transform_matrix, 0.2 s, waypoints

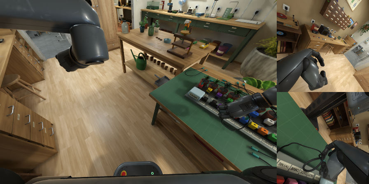R 379 -455 92, 53 -1 -85, -38 89 -25, 0, tips 16 36 106, 25 58 109, 6 45 64, -14 43 56. L 507 242 344, 90 19 -40, 31 -91 27, 5, tips 17 -31 108, 25 -61 109, 6 -44 75, -13 -40 66. Base. Head -1 47. Camera 129 -2 526, 68 -2 -74, -3 -100 0
right matrix: -0.760 -0.377 0.529 0.379 -0.451 0.892 -0.012 -0.455 -0.467 -0.248 -0.848 0.092; gripper: 0.000; thumb: 0.016 0.036 0.106; index: 0.025 0.058 0.109; middle: 0.006 0.045 0.064; ring: -0.014 0.043 0.056
left matrix: 0.309 0.310 0.899 0.507 0.366 -0.911 0.188 0.242 0.878 0.270 -0.395 0.344; gripper: 0.005; thumb: 0.017 -0.031 0.108; index: 0.025 -0.061 0.109; middle: 0.006 -0.044 0.075; ring: -0.013 -0.040 0.066
base: 0.000 0.000 0.000
head: -0.026 0.828

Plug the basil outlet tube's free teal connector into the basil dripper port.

right matrix: -0.664 -0.561 0.494 0.366 -0.680 0.727 -0.088 -0.476 -0.310 -0.395 -0.865 0.113; thumb: 0.018 0.042 0.105; index: 0.024 0.051 0.105; ring: -0.013 0.043 0.056
left matrix: 0.309 0.310 0.899 0.508 0.366 -0.911 0.188 0.242 0.878 0.271 -0.395 0.344; gripper: 0.004; thumb: 0.017 -0.032 0.107; index: 0.026 -0.061 0.109; ring: -0.013 -0.040 0.065
